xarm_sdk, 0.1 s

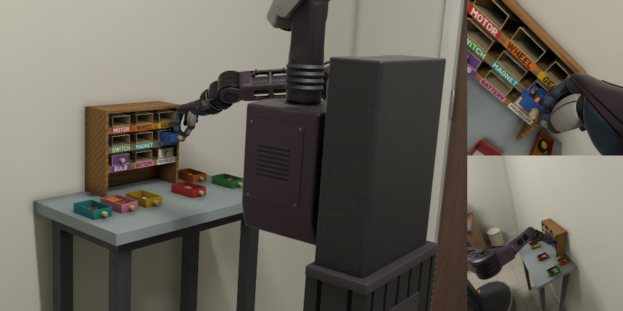R 593 -285 992, 29 1 -96, 96 0 29, 0, tips 12 34 104, 19 45 105, 6 43 105, -9 36 47, -18 35 42. Base. Camera -572 975 1297, 61 -77 -20, -78 -63 5
arm.set_servo_cartesian([592.9, -284.7, 991.9, 163.3, -0.9, 90.1])
arm.set_gripper_position(0)
arm.move_thumb(12.4, 34.3, 104.0)
arm.move_index(18.7, 44.6, 104.7)
arm.move_middle(6.2, 43.2, 105.2)
arm.move_ring(-8.6, 36.4, 47.0)
arm.move_little(-18.1, 35.0, 42.4)
base.move(0.0, 0.0, 0.0)

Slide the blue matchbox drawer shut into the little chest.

arm.set_servo_cartesian([592.7, -285.0, 992.2, 163.2, -0.8, 90.1])
arm.move_thumb(13.8, 45.6, 100.0)
arm.move_index(18.1, 39.3, 102.8)
arm.move_middle(5.0, 36.6, 101.7)
arm.move_ring(-8.9, 35.8, 46.8)
arm.move_little(-17.8, 35.0, 42.3)
base.move(0.0, 0.1, 0.0)
